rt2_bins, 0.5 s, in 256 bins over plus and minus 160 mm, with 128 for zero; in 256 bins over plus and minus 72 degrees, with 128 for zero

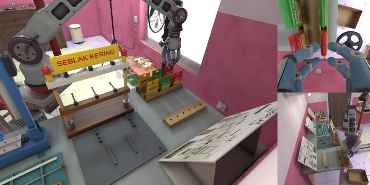R 866 358 145, 0 0 -100, -77 64 0, 16, tips 18 -16 147, 18 16 147, -18 15 146, -18 -15 146. Base. Camera 946 -460 572, -24 73 -64, 95 32 1

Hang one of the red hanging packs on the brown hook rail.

0 128 129 120 128 128 128 222 128 128 128 128 128 128 128 128 128 128 128 128 128 128 128
